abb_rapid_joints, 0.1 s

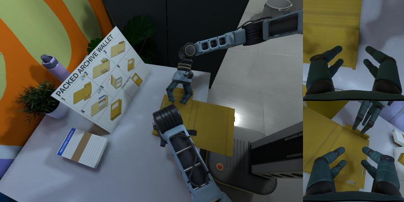R joints 36 32 -45 85 97 -64 -5, 497 -30 70, 1 84 -54, 89 24 38, 39, tips 19 -27 131, 19 28 131, -19 27 131, -19 -27 131. L joints 55 33 -62 92 65 -95 -38, 490 133 58, -2 -8 -100, -4 100 -7, 53, tips 18 35 132, 19 -34 131, -19 -34 131, -19 34 131. Torso joints 646. Base. Camera 451 286 644, 25 -43 -87, -95 -29 -13
T_ROB_R: MoveAbsJ [35.7,32.4,-45.3,84.8,97.4,-63.5,-5.4], vmax, fine, tool0;
T_ROB_R: g_MoveTo 38.8;
T_ROB_R: Set_thumb [18.6,-27.2,131.4];
T_ROB_R: Set_index [18.6,27.7,131.2];
T_ROB_R: Set_middle [-18.6,27.4,131.2];
T_ROB_R: Set_ring [-18.6,-26.7,131.1];
T_ROB_L: MoveAbsJ [54.8,33.1,-61.8,91.9,64.6,-94.5,-37.8], vmax, fine, tool0;
T_ROB_L: g_MoveTo 53.0;
T_ROB_L: Set_thumb [18.1,35.4,131.7];
T_ROB_L: Set_index [18.6,-33.9,131.5];
T_ROB_L: Set_middle [-18.6,-34.0,131.3];
T_ROB_L: Set_ring [-18.6,33.9,131.1];
Set_torso [645.7];
Set_base [0.0,0.0,0.0];

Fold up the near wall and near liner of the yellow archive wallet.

T_ROB_R: MoveAbsJ [35.4,34.8,-43.2,85.0,99.1,-66.5,-18.5], vmax, fine, tool0;
T_ROB_R: g_MoveTo 22.2;
T_ROB_R: Set_thumb [18.6,-22.2,130.4];
T_ROB_R: Set_index [18.6,20.7,130.2];
T_ROB_R: Set_middle [-18.6,19.4,130.2];
T_ROB_R: Set_ring [-18.6,-19.7,130.1];
T_ROB_L: MoveAbsJ [51.1,34.5,-58.2,96.2,68.9,-95.4,-26.7], vmax, fine, tool0;
T_ROB_L: g_MoveTo 79.1;
T_ROB_L: Set_thumb [18.2,47.9,131.3];
T_ROB_L: Set_index [18.6,-48.0,131.1];
T_ROB_L: Set_middle [-18.6,-48.4,130.8];
T_ROB_L: Set_ring [-18.6,48.1,130.7];
